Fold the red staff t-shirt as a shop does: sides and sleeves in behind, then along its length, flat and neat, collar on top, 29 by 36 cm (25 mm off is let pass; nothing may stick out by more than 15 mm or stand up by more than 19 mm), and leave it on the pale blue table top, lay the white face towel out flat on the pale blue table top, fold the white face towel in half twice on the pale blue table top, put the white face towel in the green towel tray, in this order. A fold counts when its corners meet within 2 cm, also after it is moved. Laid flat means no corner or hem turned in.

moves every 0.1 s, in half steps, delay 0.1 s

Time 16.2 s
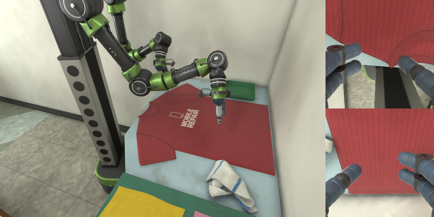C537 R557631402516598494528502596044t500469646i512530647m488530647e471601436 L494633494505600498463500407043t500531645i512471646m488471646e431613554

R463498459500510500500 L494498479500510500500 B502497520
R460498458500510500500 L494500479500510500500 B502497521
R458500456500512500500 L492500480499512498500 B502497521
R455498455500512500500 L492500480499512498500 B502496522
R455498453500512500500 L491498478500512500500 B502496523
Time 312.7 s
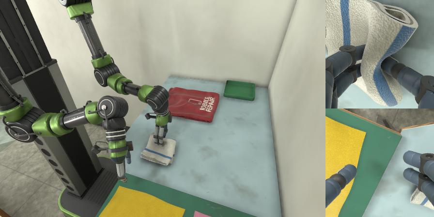C537 R459639346500600500489500599056t500463645i512536647m488536647e374603372 L491659397491593465535536587006t500507643i512484646m488484646e425600459

L495464497509498487500
L495464497509498487500
L498464499511498486500
L498466499509498489500
L498468499507498489500
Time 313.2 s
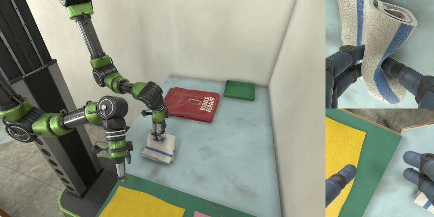C537 R459639346500600500489500599056t500463645i512536647m488536647e374603372 L490651396500596471536527589006t500507643i512484646m488484646e423600458

L498476499506498492500
L498484499
L498492501503498497500
hold
hold
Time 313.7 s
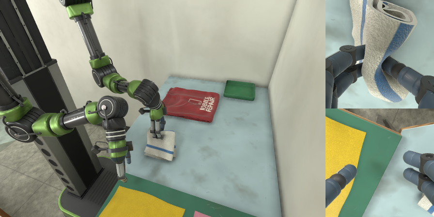C537 R459639346500600500489500599056t500463645i512536647m488536647e374603372 L490647396506597475536522591006t500507643i512484646m488484646e423600457

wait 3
R498494501 L498494501
R498484501e502486499 L498482501e500486500
R498466501e502468499 L498466501e500468500
R499448502e502452499 L498448501e502452499
R499434502e504446499 L499434502e501446498
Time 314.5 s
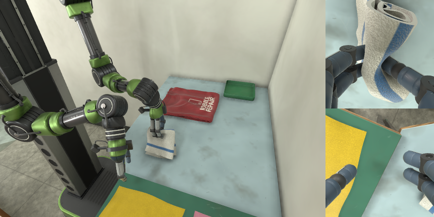C537 R459637346500600500489500599056t500463645i512536647m488536647e374601372 L490644396506597475536521591006t500507643i512484646m488485646e423598457

R499436502e504446499 L499436502e502446499
R498440501e504446499 L499440502e502446499
R498446501e502446499 L498446501e502446499
R498448501e502446499 L498446501e502446499
R498446501e502446499 L498446501e502446499
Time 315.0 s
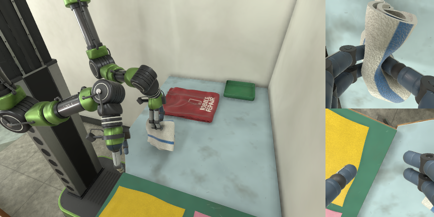C537 R459625346500600500489500599056t500463645i512536647m488536647e374590372 L490632396506597475536521591006t500507643i512484646m488485646e423587457

R498450501e500446500 L498450501e500446500
R498462501e498450501 L498462501e500450500
hold
hold
hold
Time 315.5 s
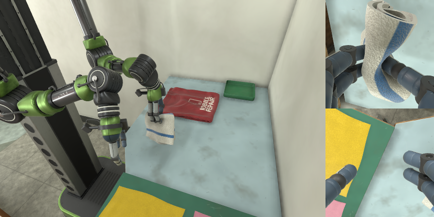C537 R459616346500600500489500599056t500463645i512536647m488536647e374580372 L490623396506597475536521591006t500507643i512484646m488485646e423577457

hold
hold
R499498502
hold
hold
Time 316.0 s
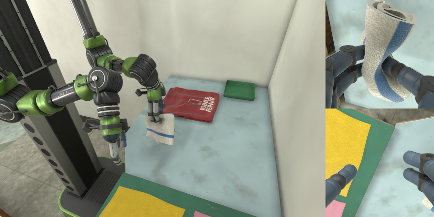C537 R460616346500600500489500599056t500463645i512536647m488536647e374579372 L490623396506597475536521591006t500507643i512484646m488485646e423576457

hold
hold
hold
hold
hold
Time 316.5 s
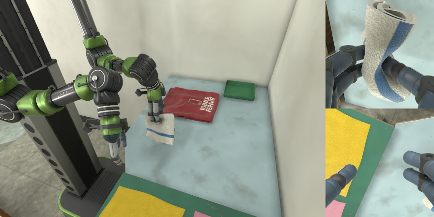C537 R460616346500600500489500599056t500463645i512536647m488536647e374579372 L490623396506597475536521591006t500507643i512484646m488485646e423576457

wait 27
B500503499
B499511496
B498525490
B497538485
B496550481
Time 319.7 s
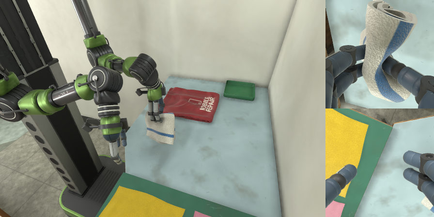C537 R459616348500600501491499600056t500463645i512536647m488536647e374579376 L491623397506597476537520590006t500507643i512484646m488485646e424576461

Lm500528487 B496557479
B496561477
B496561477
B496557478
B496550480
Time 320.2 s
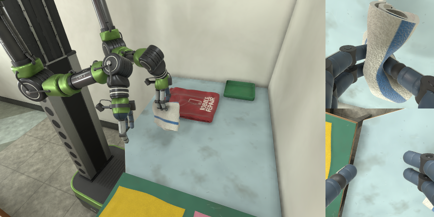C537 R463616371500600500498500600056t500463645i512536647m488536647e380579404 L498623418504597474544521587005t500507643i512484646m488485646e436576484

B497540484
B498528489
B499514494
B500506494
B503508485
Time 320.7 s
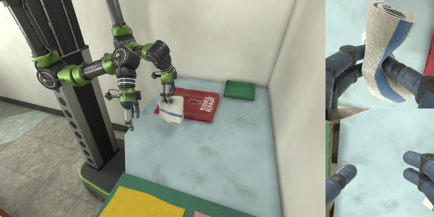C537 R466616385500600500504500600056t500463645i512536647m488536647e384579421 L503623429503597474548522585005t500507643i512484646m488485646e445576499

B506517470
L502500506500502500500 B508527456
B511536445
B513542435
B515545428
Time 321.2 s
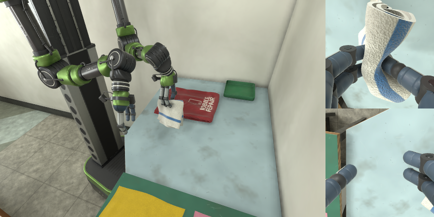C537 R460616381500600500515500599056t500463645i512536647m488536647e385579429 L503623421500597475559521578005t500507643i512484646m488485646e454577499

B516546424
B516546423
B516545425
L496498499 B514542431
B513537439
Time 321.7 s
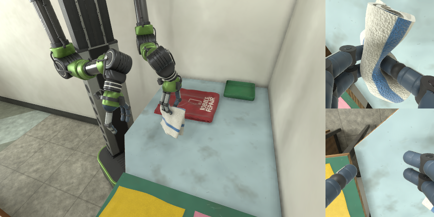C537 R452616381500600500542500591056t500463645i512536647m488536647e391579447 L504623408493597476578521560005t500507643i512484646m488485646e477576495

B510531449
B507524461
B504515475
hold
hold
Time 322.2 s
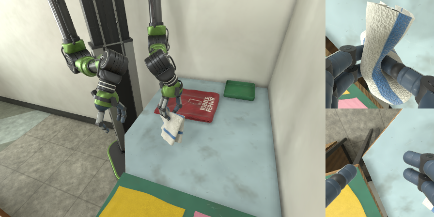C537 R447616382500600500556500583056t500463645i512536647m488536647e397579457 L502623399488597477586521546005t500507643i512484646m488485646e490577490

hold
hold
hold
hold
hold
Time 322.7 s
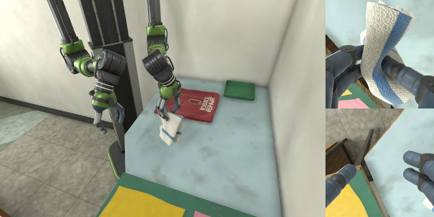C537 R445616381500600500557500582056t500463645i512536647m488536647e397579456 L501623399489597477587521545005t500507643i512484646m488485646e490577490

hold
hold
L504498507499498498500
L512498513499494498500
L530498524499488496500
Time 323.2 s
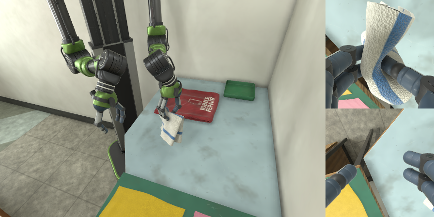C537 R446616381500600500557500582056t500463645i512536647m488536647e397579456 L501623399489597477586521546005t500507643i512484646m488485646e490577490

L546498534497482497500
L567498549496474493500
L581498561495466491500
L592498568495462489500
L594498570495460489500
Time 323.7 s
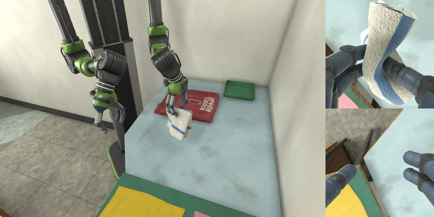C537 R446616381500600500557500582056t500463645i512536647m488536647e397579456 L512623406496596474580519557005t500507643i512484646m488485646e491578496

L596498569493460490500
L596498569495458489500
L596498569495458489500
L596498569495458491500
L594498570495458491500
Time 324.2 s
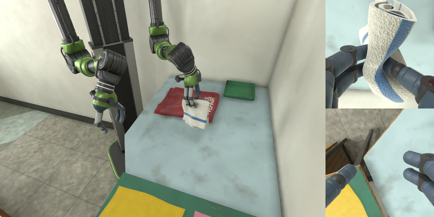C537 R446616381500600500557500582056t500463645i512536647m488536647e397579456 L533623420511595470561517577005t500507643i512485646m488485646e492579505

L596498569495458489500
L594498570495458489500
L594498570493458490500
L594498570493458492500
L592498568493458492500
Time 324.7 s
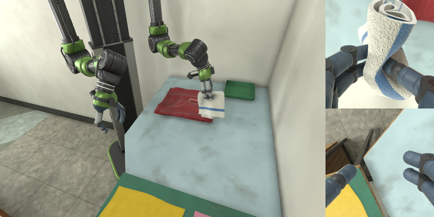C537 R446616381500600500557500582056t500463645i512536647m488536647e397579456 L553623434525593472537518591005t500507643i512485645m488485646e492580509

L592500568491458492500
L588498570492458494500
L586500570490458495500
L584498571489458497500
L580500570487458500500
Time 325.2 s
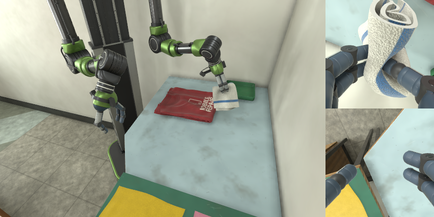C537 R446616381500600500557500582056t500463645i512536647m488536647e397579456 L573623448537590475510523597004t500507643i512486645m488485646e493579509

L576500571485458500500
L573500570486458502500
L571500568484460503500
L567500570482460503500
L567500570482460503500
